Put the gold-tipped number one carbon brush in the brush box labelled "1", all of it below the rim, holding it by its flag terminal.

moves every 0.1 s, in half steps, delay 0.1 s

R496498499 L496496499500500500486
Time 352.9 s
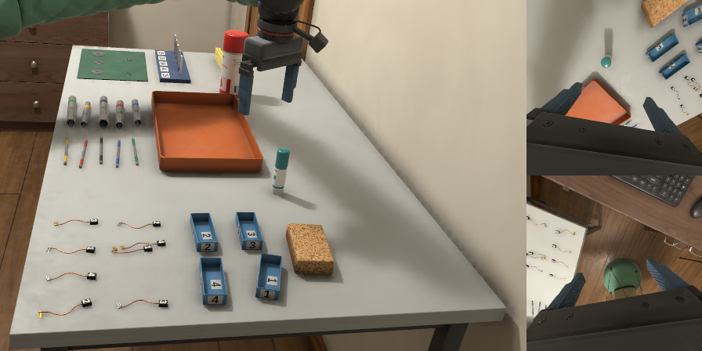C528 R404592392500600500432500426110e300555323 L513603509500600500433500426110e453568619

L488498489
R498498501 L473502471500500500473
L456506451
L441508435500502500486
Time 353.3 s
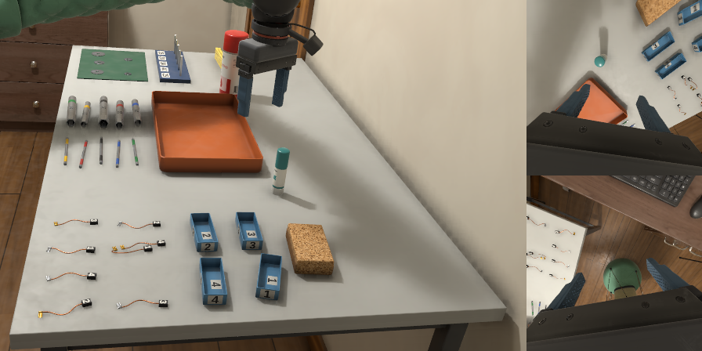C528 R404592392500600500432500426110e300555323 L510604505500600500433500426083e454567618

L431510426e522464457
R496496499 L430512422500502500486e523458450
L432512423e525462448
L430514424498502501486
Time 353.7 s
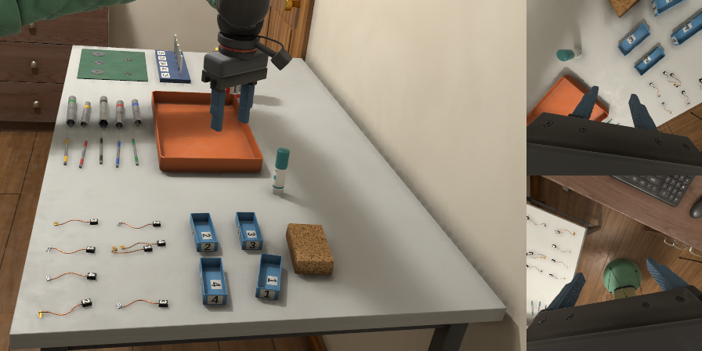C528 R404592392500600500433500426110e300555323 L496607489500600501432501427055e457561610

L429514420
R498498501 L430516422500502500487
L432516423500502500500
L430520424498502501486
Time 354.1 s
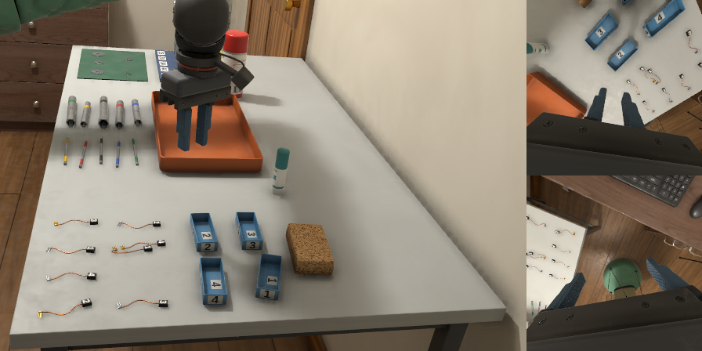C528 R404592392500600500433500426110e300555323 L481611472500600501431501428028e462554599

L433524425e525472422
L433528425498502501500e524470414
L436534429e523476412
L439544432500502500500e524486414
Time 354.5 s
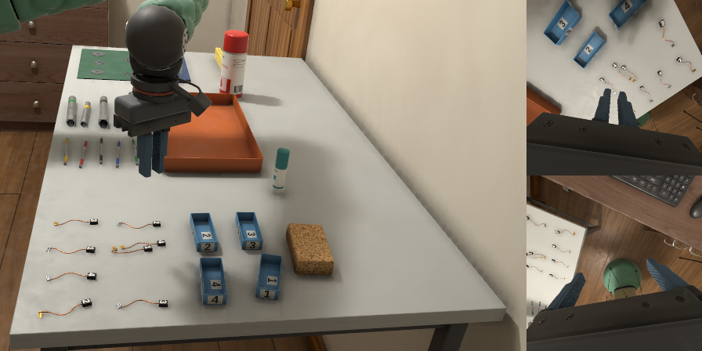C528 R404592392500600500432500426110e300555323 L467617456500600500430500429014e467548584

L453550448e522500425
L471556470e518512448
L485552486e515516468
L492540496e510514480
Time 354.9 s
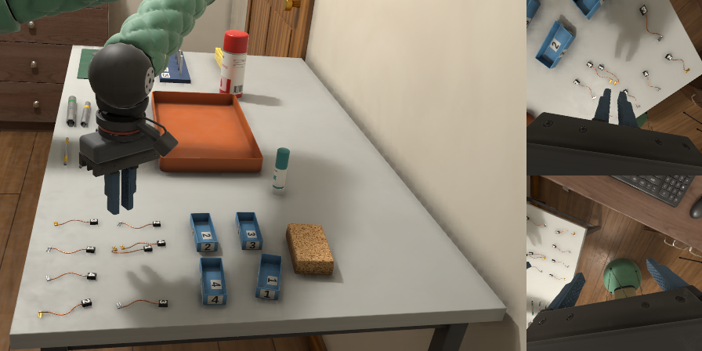C528 R404592392500600500433500426110e300555324 L459629446500600501429500429014e471547570

L496524501
hold
L497498499
hold
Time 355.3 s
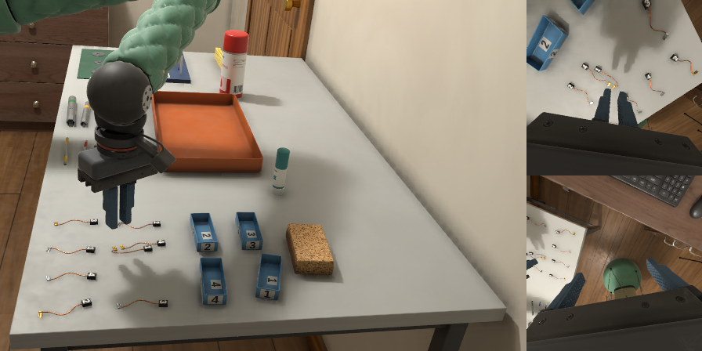C528 R404592392500600500432500426110e300555324 L459634446500600500429500429014e472548568

L498496501500502500500
L498496501
hold
hold
hold
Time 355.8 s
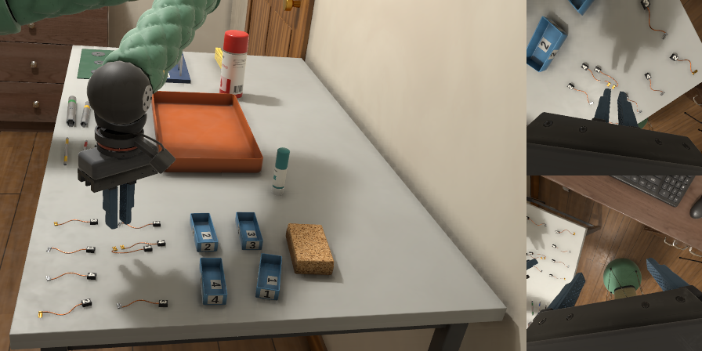C528 R404592392500600500433500426110e300555324 L459634446500600500429500430014e472549568

hold
L496496499
L494494500
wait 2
L498496501
hold
L495504504
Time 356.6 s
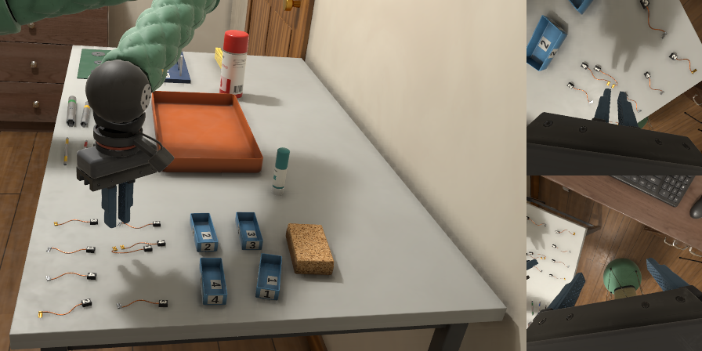C528 R404592392500600500433500426110e300555324 L458634446500600500429500430014e472548568

L487518511499500498500
L480530517
L482534516
L485534511500502500500
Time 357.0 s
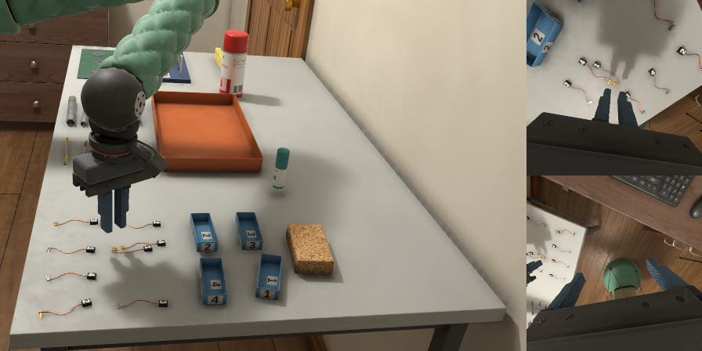C528 R404592392500600500433500426110e300555324 L456639449501600500429500430014e472550570

L490528508e505510490
L493524504e506512487
L496516501e508518493
L498510501e508522493
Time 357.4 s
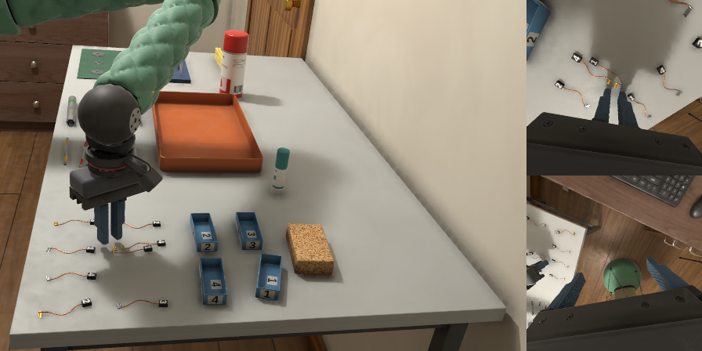C528 R404592392500600500433500426110e300555324 L454645450500600500428500431014e473553570

hold
hold
hold
hold
hold
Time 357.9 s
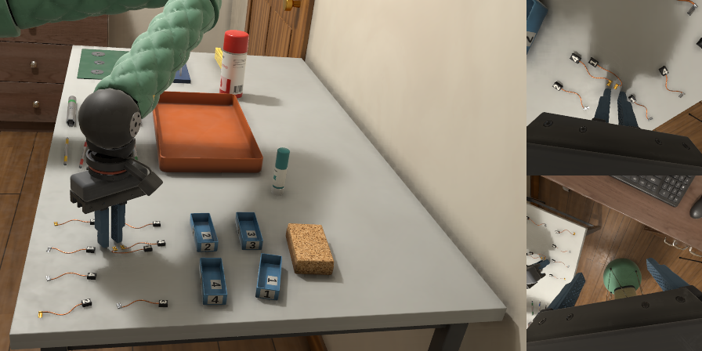C528 R404592392500600500433500426110e300555324 L454646450500600500428500431014e473555570

hold
L496502499
L496506499
L497504499
L499500496
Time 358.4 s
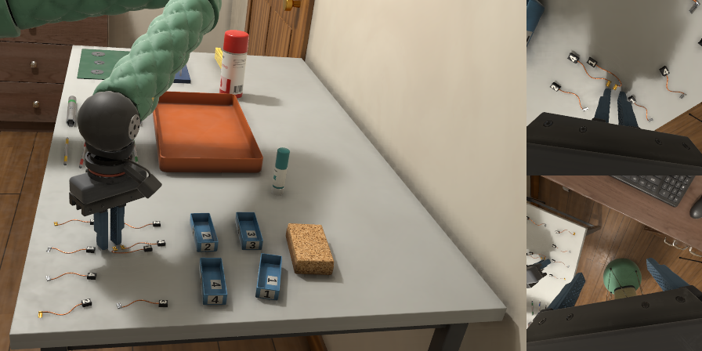C528 R404592392500600500433500426110e300555324 L454648450500600500428500431014e473556570

L499498496
L501498496
hold
hold
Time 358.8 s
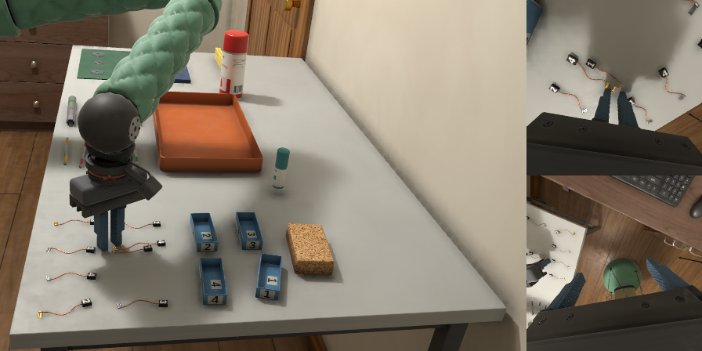C528 R404592392500600500433500426110e300555324 L455648449500600500428500431014e474556569

hold
hold
L499496498
L501496497500500500486
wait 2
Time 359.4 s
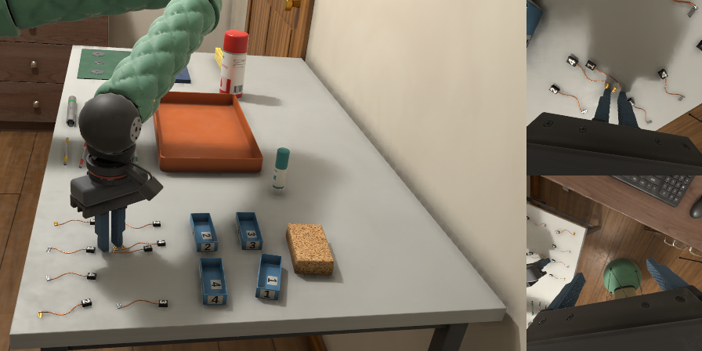C528 R404592392500600500433500426110e300555324 L455648449500600500428500431014e474556569

hold
hold
L496498501
hold
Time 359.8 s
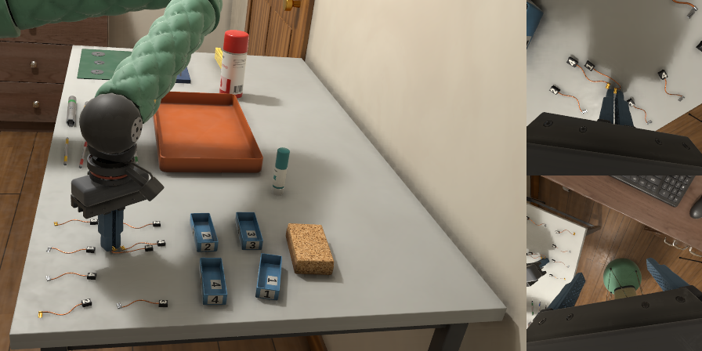C528 R404592392500600500432500426110e300555324 L455648449500600500428500431004e474556569

hold
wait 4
L504476501
L511454503
L516438503500494500500
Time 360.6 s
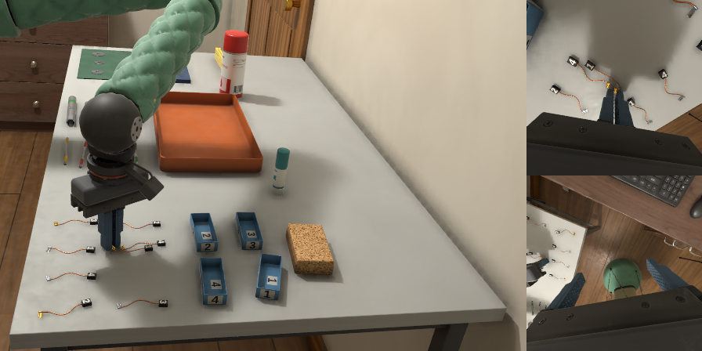C528 R404593392500600500433500426110e300555324 L455646449500600500428500431004e473556569

L518434503500486500500e493480504
L525428500500476500500e492474503
L534428499500468500500e493476498
L547440497500464500500
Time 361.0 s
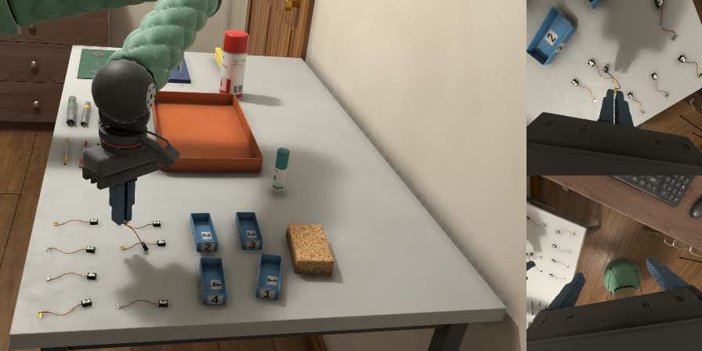C528 R404592392500600500433500426110e300555324 L460633450500600500435500424004e471551573

L561452492501462497500
L570472487502462499500
L575486484500462500500
L575498484499462498500e508498466
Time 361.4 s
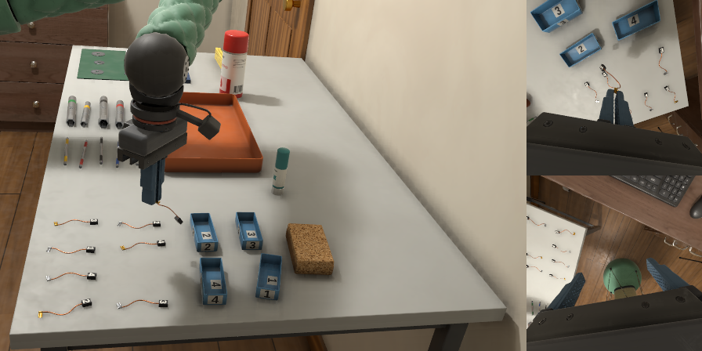C528 R404592392500600500433500426110e300555324 L473623448500600500459500409004e470548573

L577500485499462498500e507496464
L577500483499462498500e509500463
L575502484499462498500e511504458
L577504483499462498500e510502454
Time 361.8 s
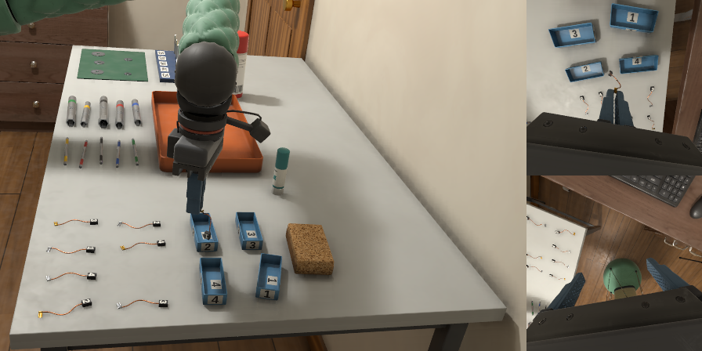C528 R404592392500600500433500426110e300555324 L490623444499600500486500401004e471548568

L577504483499462498500
L573502484499464498500
L567500486500468500500
L553500489500476500500
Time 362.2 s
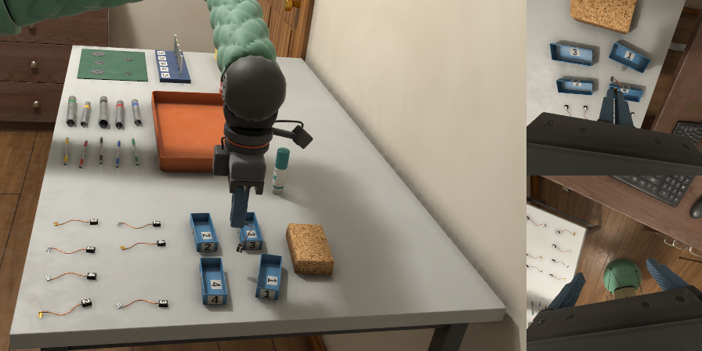C528 R404592392500600500433500426110e300555324 L507625441500600500514500401004e473548562

L535500491499484498500e506502462
L516496497
L504494499
hold
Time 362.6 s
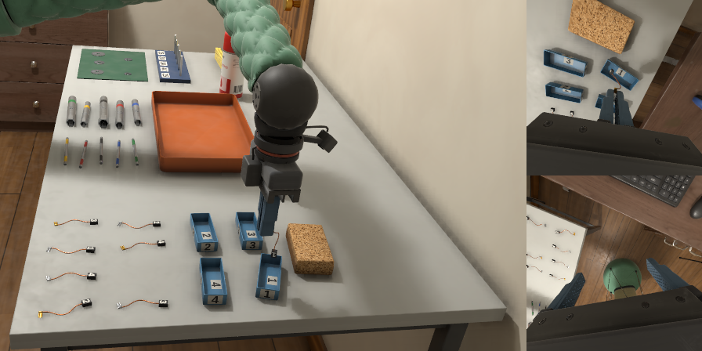C528 R404592392500600500433500426110e300555324 L516626439500600500527500404004e473548557

hold
hold
hold
hold
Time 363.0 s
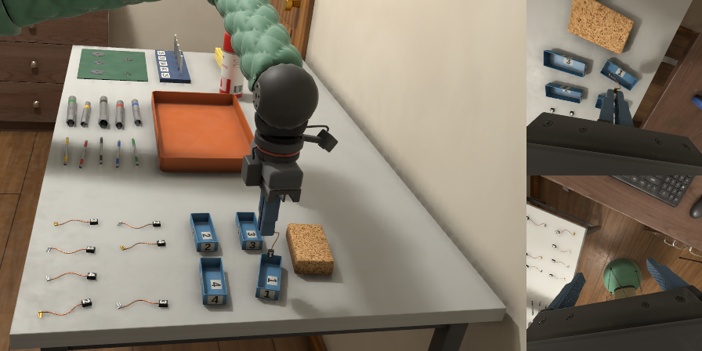C528 R404592392500600500432500426110e300555324 L516626439500600500527500404004e474548557

hold
hold
hold
hold
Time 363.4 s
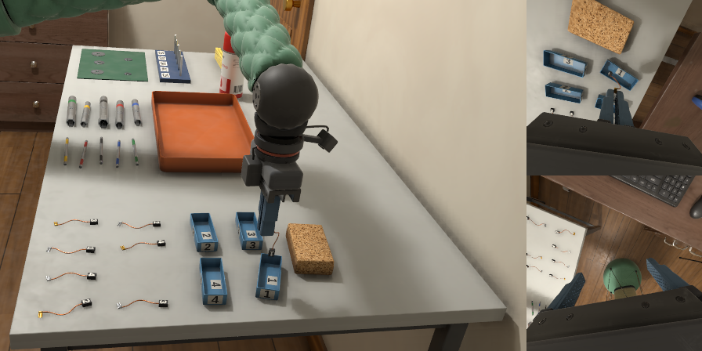C528 R404592392500600500432500426110e300555324 L516626439500600500527500404004e474548557

hold
L498508501
L500522500
L499530498502498499500
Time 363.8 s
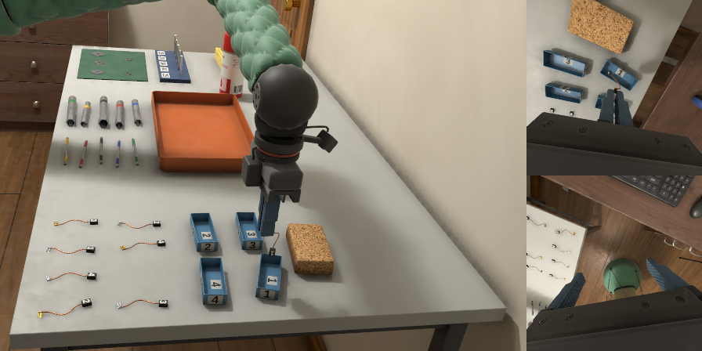C528 R404592392500600500433500426110e300555324 L516626439500600500527500404004e474549557

L498528494
L497524486
L497520480
L498516475
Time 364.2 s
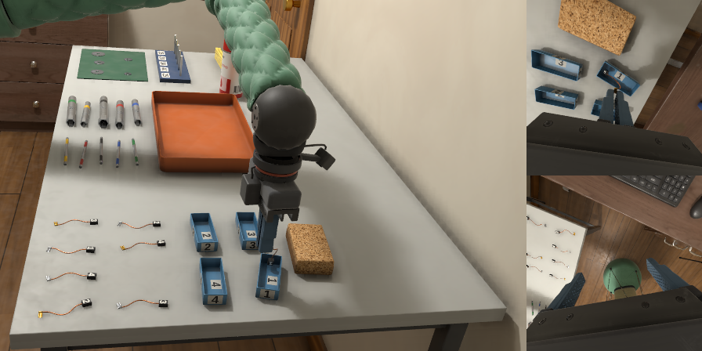C528 R404592392500600500433500426110e300555324 L516633437500600501528501404004e475551555

L499516477e507508458
L498516482
L497514484
R496498501 L498514488
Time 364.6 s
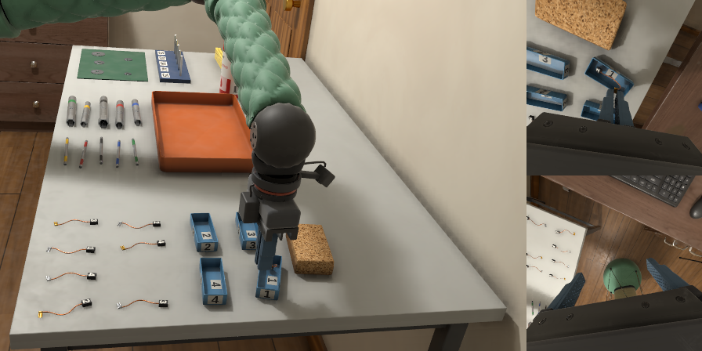C528 R404592392500600500433500426110e300554323 L516638432500600501528501404004e476552549

L499512490
L497512492
L496508495
L497502497
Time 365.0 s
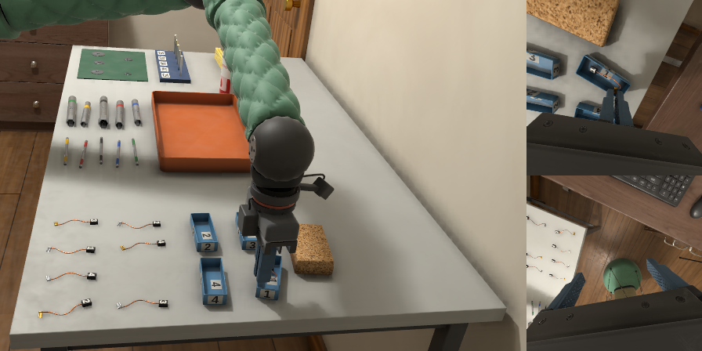C528 R404592392500600500432500426110e300554323 L517642430500600501528500404004e476554547

hold
hold
hold
hold
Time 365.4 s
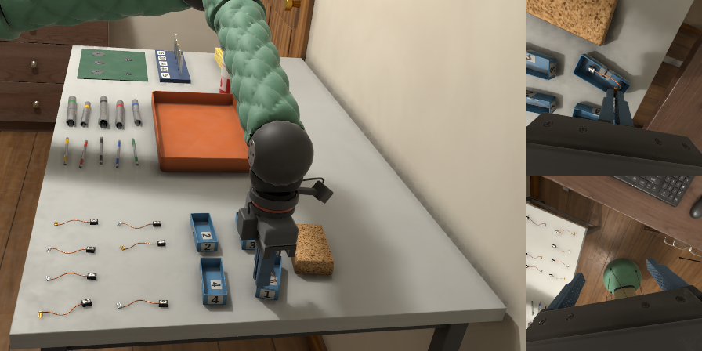C528 R404592392500600500433500426110e300554323 L516642430500600500528500404004e476554546

L498496501500500500510
L498496501500500500509
hold
hold
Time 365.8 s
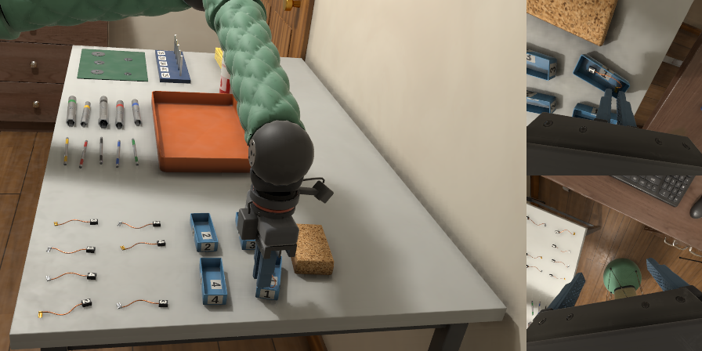C528 R404592392500600500433500426110e300554323 L517642430500600500528500404014e476554546

L496486499
L496470499
L498446501e496486489
L498426501e494476487
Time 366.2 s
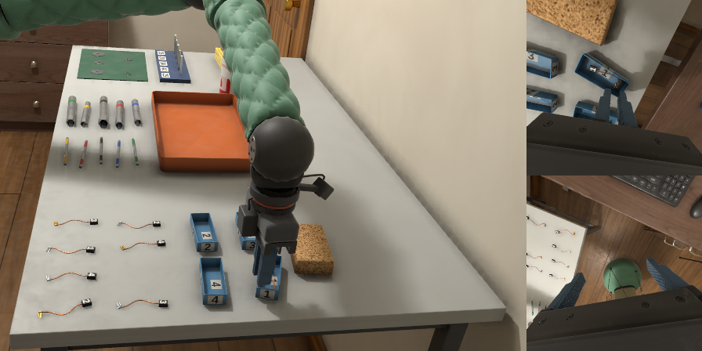C528 R404593392500600500433500426110e300554323 L516640430500600500528500404013e476553547

L497414499e492472488
L496416499
L498424501500500500540
L498440501500500500540
